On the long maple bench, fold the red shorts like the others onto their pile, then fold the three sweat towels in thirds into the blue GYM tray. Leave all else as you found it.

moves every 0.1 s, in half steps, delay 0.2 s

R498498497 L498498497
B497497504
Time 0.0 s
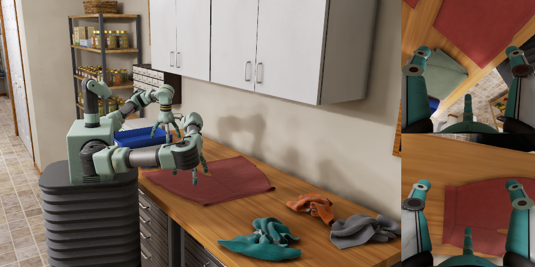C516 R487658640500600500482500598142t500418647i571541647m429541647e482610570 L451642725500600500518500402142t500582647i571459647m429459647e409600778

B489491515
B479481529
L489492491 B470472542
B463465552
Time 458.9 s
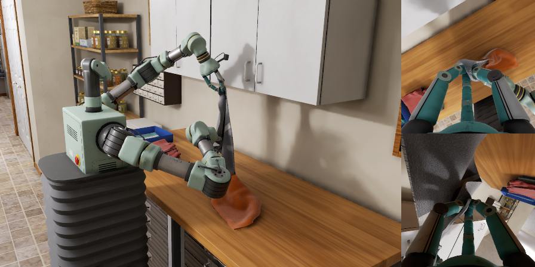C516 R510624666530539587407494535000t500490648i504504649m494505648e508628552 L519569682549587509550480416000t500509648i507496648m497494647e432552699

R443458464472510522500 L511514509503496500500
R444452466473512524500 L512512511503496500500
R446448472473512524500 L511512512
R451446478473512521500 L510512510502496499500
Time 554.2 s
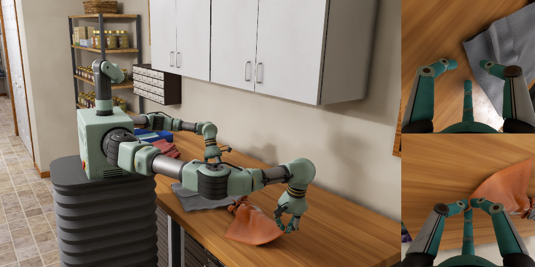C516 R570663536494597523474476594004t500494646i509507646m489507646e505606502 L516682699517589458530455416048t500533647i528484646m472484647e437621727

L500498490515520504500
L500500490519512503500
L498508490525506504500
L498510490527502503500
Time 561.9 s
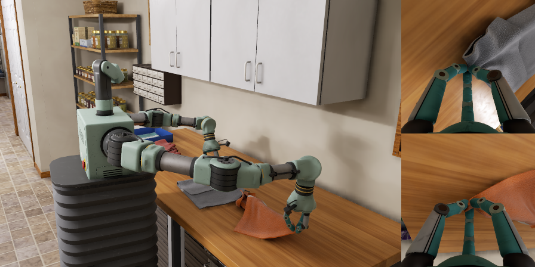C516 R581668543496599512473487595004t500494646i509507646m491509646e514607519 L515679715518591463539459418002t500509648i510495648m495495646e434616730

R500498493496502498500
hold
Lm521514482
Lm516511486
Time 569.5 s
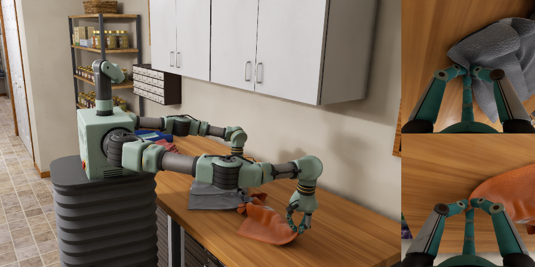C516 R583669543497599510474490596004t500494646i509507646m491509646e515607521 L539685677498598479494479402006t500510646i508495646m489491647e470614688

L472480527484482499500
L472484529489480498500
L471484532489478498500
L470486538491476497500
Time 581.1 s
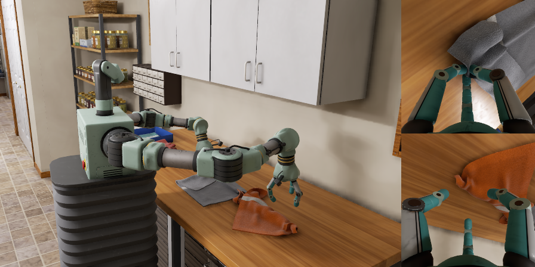C516 R578654575511599512452495587081t500451646i543524647m458524647e516601523 L507682720521591465548459422006t500510646i508495646m490491646e424618735

R472482512
R486492505
R496496501
hold
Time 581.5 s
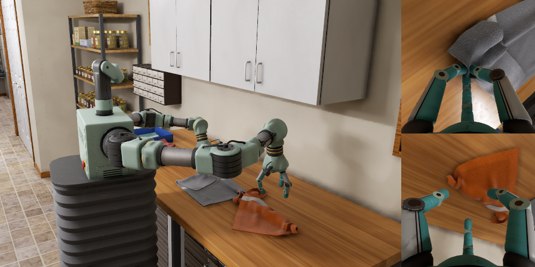C516 R568647579512599507451499587081t500451646i543524647m458524647e515598521 L507682720521591465548459422006t500510646i508495646m490491646e424618735

hold
hold
R487498516503500500500t500504500i496498500m504498500
R476498536505502504500t500512500i489494500m510494500
R463500562509502506500t500512500m510494500
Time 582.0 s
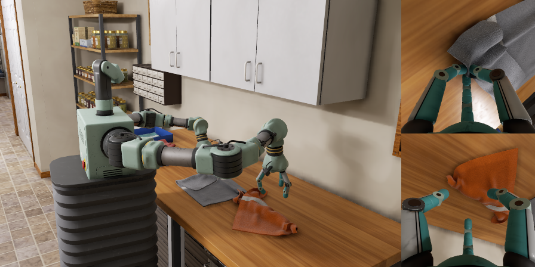C516 R568647579511599507451499587081t500451646i543524647m458524647e515597521 L507682720521591465548459422006t500510646i508495646m490491646e424618735

R454500581512502506500t500512500i489494500m511494500
R449502591513502505500t500502500i497499499m503498499
R449502594513502505500t500509498i488493497m512493497
R450504593513504505500t500505500i495498500m505497500
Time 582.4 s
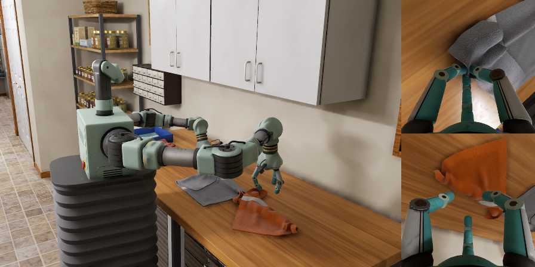C516 R562648589508599512452493587059t500463646i533519647m467519647e516599525 L507682720521591465548459422006t500510646i508495646m490491646e424618735

R452504592515502507500t500508498i490494497m510494497
R455506592515502507500t500500501i501500501m499500501
R456506591515502507500t500504499i494496498m506496498
R459508592515504507500t500498501i503502502m497502502
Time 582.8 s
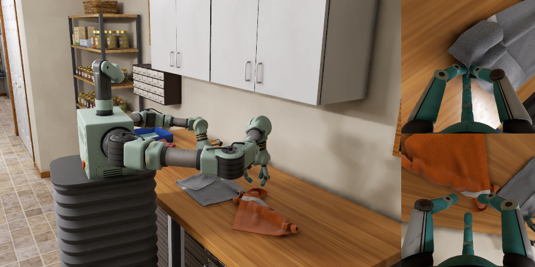C516 R553649607505598521454484587042t500470646i525514646m475514646e518603533 L507682720521591465548459422006t500510646i508495646m490491646e424618735

R462508592515504507500t500499501
R464510591513504505500
R466510592513502505500
R469512592513502505500
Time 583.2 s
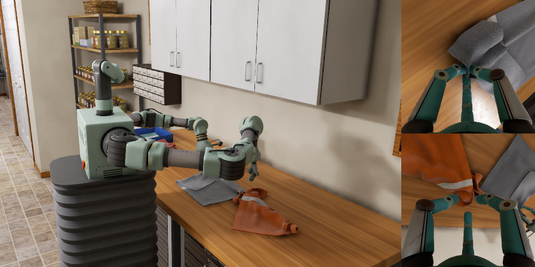C516 R546650623501596528456475586038t500472646i523513645m477513646e520608543 L507682720521591465548459422006t500510646i508495646m490491646e424618735

R472514593513502505500
R474520592513504505500
R474524592513504505500
R474528592513502505500
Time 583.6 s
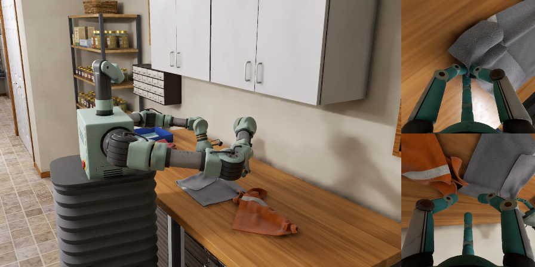C516 R539653643498593537459466584043t500470647i525515647m475515647e520613556 L507682720521591465548459422006t500510646i508495646m490491646e424618735

R475530593513502505500
R475534593513502505500
R476536592512504504500
R475540590512504504500
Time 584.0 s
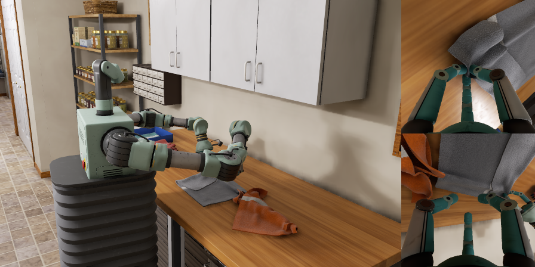C516 R535659662495590544462457582043t500470647i525515647m475515647e518620569 L507682720521591465548459422006t500510646i508495646m490491646e424618735

R477542589512504504500
R479544588513502505500
R480544587513502505500
R483544585511504505500
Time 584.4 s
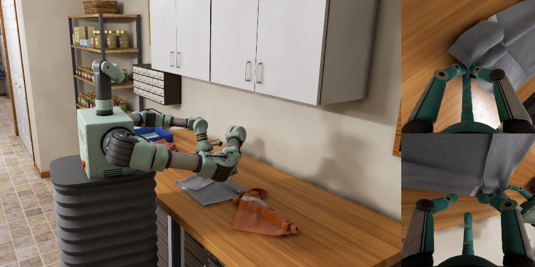C516 R530667680493586551465450579043t500470647i525515647m475515647e512626583 L507682720521591465548459422006t500510646i508495646m490491646e424618735

R487546582509504506500
R491540567508502504500
R493532549507502503500
R496516522
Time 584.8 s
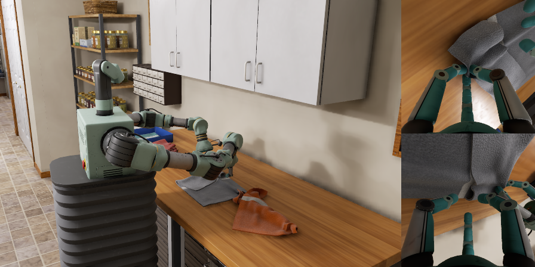C516 R527674695491582556468444577043t500470647i525515647m475515647e504630599 L507682720521591465548459422006t500510646i508495646m490491646e424618735

R496504505
hold
R497496495
hold
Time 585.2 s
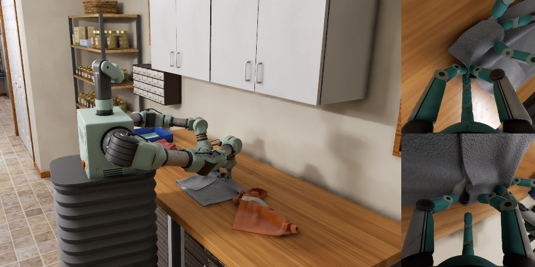C516 R527680704490580559470441575043t500470647i525515647m475515647e498630607 L507682720521591465548459422006t500510646i508495646m490491646e424618735

hold
hold
hold
R497494492
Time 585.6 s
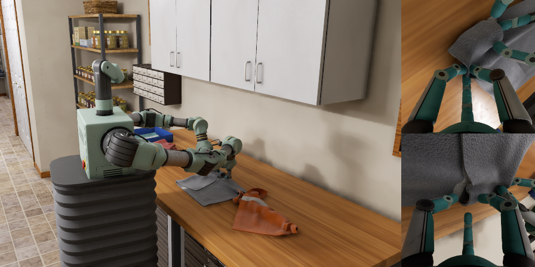C516 R527680704490580559470441575043t500470647i526515647m475515647e498630607 L507682720521591465548459422006t500510646i508495646m490491646e424618735

R498494490
hold
hold
hold
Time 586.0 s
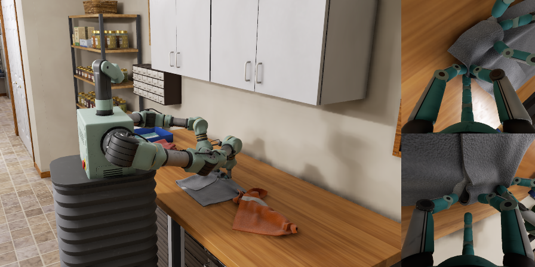C516 R527680704490580559470441575043t500470647i525515647m475515647e499630606 L507682720521591465548459422006t500510646i508495646m490491646e424618735

R491498504t500505500i496497500m504497500
R488500514
R485500520t500505500i496497500m505497500
R484500519t500505500i496498500m505498500
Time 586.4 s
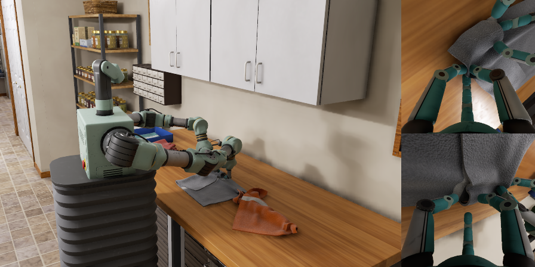C516 R526680705490580559470441575040t500472647i524514647m476514647e498630606 L507682720521591465548459422006t500510646i508495646m490491646e424618735

R485500513t500505500i496498500m505498500
R489498505t500505500i496498500m505497500
R494498499t500505500i496498500m505497500
Rt500505500i496498500m505497500
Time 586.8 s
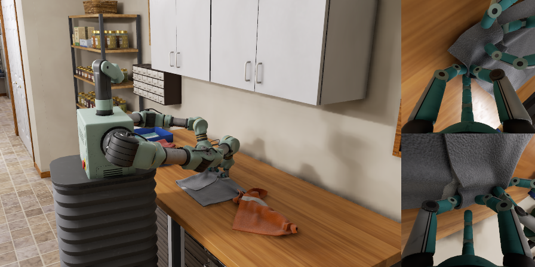C516 R524681709490580559470441575028t500478647i520511647m481511647e495629612 L507682720521591465548459422006t500510646i508495646m490491646e424618735

R497498492t500505500i496498500m505497500
R495498493t500505500i495497500m505497500
R495500493t500505500m505497500
R495500493t500505500i495497500m505497500
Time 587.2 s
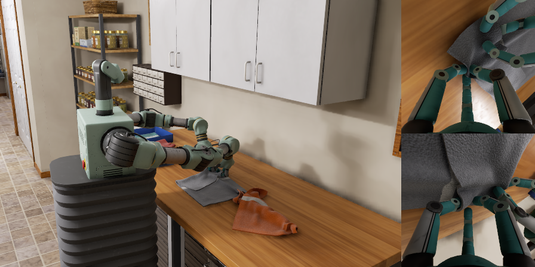C516 R524682709490580559470441575016t500484647i515509647m487508647e494628613 L507682720521591465548459422006t500510646i508495646m490491646e424618735

R494500492t500505500i495497500m505497500
R494500492t500505500i495497500m505497500
Rt500506500i495497500m506496499
Rt500507499i494497499m507496498
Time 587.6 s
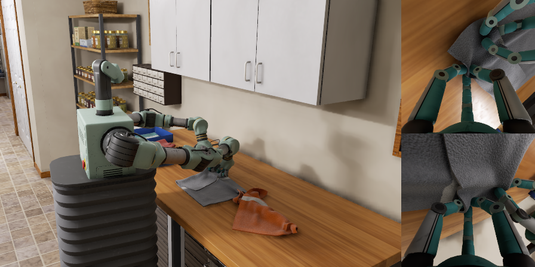C516 R524683709490580559470441575006t500489647i511506647m491505648e494628613 L507682720521591465548459422006t500510646i508495646m490491646e424618735

Rt500504499i493496499m504498498
Rt500503498i492495498
Rt500509496i491495495m510493494
Rt500514493i486492491m516490491
Rt500517491i482490487m520488487
hold
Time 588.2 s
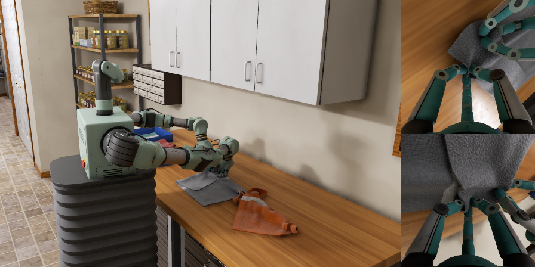C516 R524683709490580559470441575004t500490649i509505649m491506649e494629613 L507682720521591465548459422006t500510646i508495646m490491646e424618735

hold
Ri483490489m519488488
hold
hold
R494496492
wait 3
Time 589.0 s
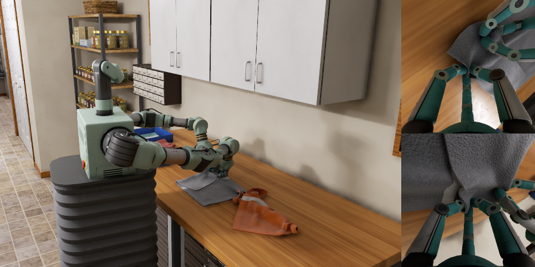C516 R524683709490580559470441575003t500491648i508505648m492506649e494629613 L507682720521591465548459422006t500510646i508495646m490491646e424618735

L496496501t500479487i475515480m524518481
L493494505t500489492i484509487m515512488
L492494506t500508498i504497497m496502497
L492494506t500521500i519489500m483494500
L492496506t500523501i522487501m481492501
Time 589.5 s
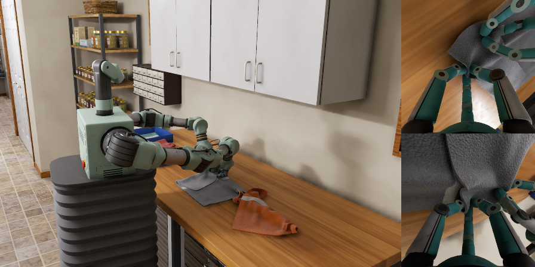C516 R524683709490580559470441575003t500491648i508505648m492506649e494629612 L506682721521591465548459422006t500511646i508495646m490491646e423618735

L493496507t500518501i520488502m482491502
L493496507t500507500i509495501m492495501
L492494506t500501500m498499500
L492494506t500499500
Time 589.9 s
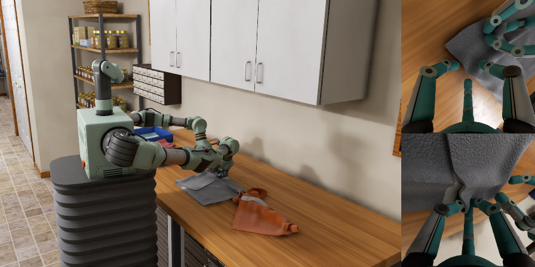C516 R524683709490580559470441575003t500491648i508505648m492506649e494629612 L505682723521591465548459422047t500533646i527485646m473485646e422618736

L492494506i499500500
L492496506t500499500
L492496506
hold
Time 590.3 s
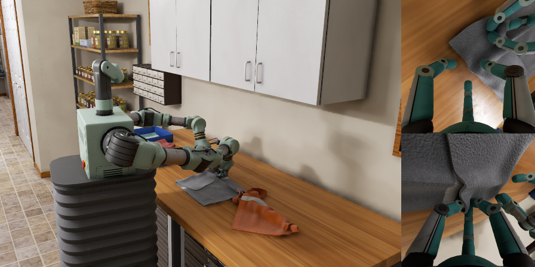C516 R524683709490580559470441575003t500491648i508505648m492506649e494629612 L504681724521591465548459422051t500534646i529483647m471483646e421617736

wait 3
L498496497
hold
L497496495
hold
L499496496
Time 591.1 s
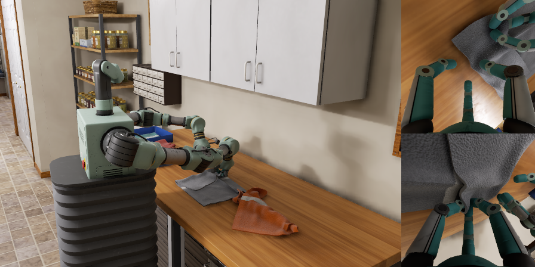C516 R524683709490580559470441575003t500491648i508505648m492506649e494629612 L503681726521591465548459422051t500533646i529483647m471483646e420617737

hold
hold
hold
R499490491503498500500 L497492500501500502500
R502484486503496500500 L496488505504500502500
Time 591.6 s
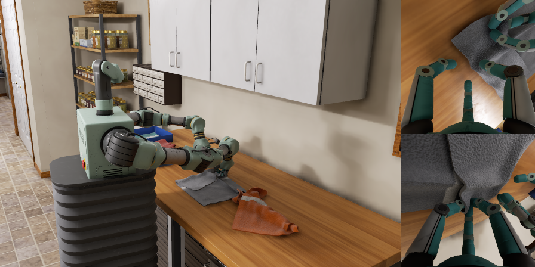C516 R524683709490580559470441575003t500491648i508505648m492506649e494629612 L503681726521591465548459422051t500533646i529483647m471483646e421617737

R509478482504494502500 L498482511508500504500
R513474476506494501500 L499480513511500505500
R516476474506492501500 L501478509512500506500
R515480473506492501500 L502476506512500506500
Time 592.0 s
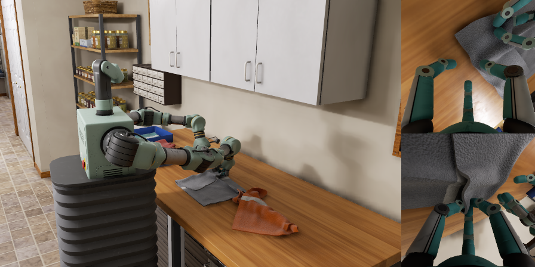C516 R525681708488579560469440573003t500491648i508506648m492506649e495629611 L503680727520592467548461421051t500533646i529483647m471483646e421616737

R516486474504492499500 L503476500509500506500
R516492474503492498500 L503476498509500506500
R518496473i483489489 L505478494508500504500
R517500471500494497500 L507476493508500504500
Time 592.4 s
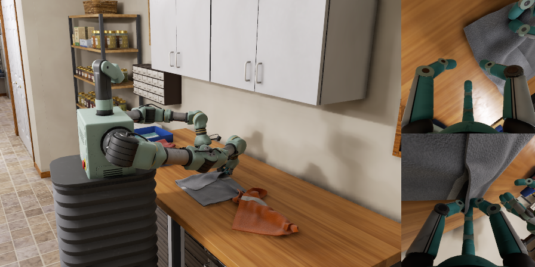C516 R528678704485577562466437570003t500491648i508506648m492506649e498628608 L503676729517595473550468419051t500533646i529483647m471483646e423612736

R518502470500494497500 L506478488508500504500
R518504470502494496500 L509476484509500506500
R516504474 L509482484508502504500
R510504479500496497500 L507484485
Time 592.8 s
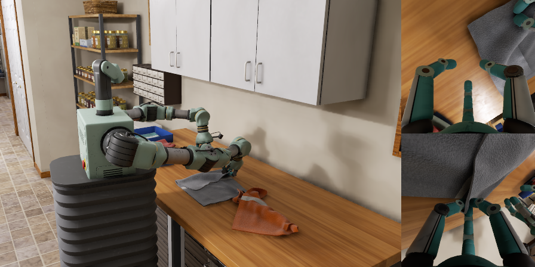C516 R533679700483577562462437568003t500491648i508506648m492506649e499626607 L505672729513597478551475418051t500533646i529483647m471483646e426609735

R502500486 L503490491503500500500
hold
hold
hold
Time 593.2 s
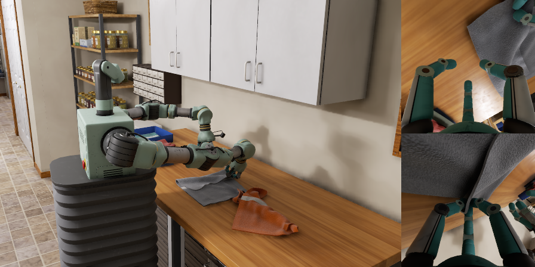C516 R537680697483577562459437566003t500491648i508506648m492506649e499625608 L507670727511598482551479417051t500533646i529483647m471483646e429607734

R493496490
hold
hold
hold
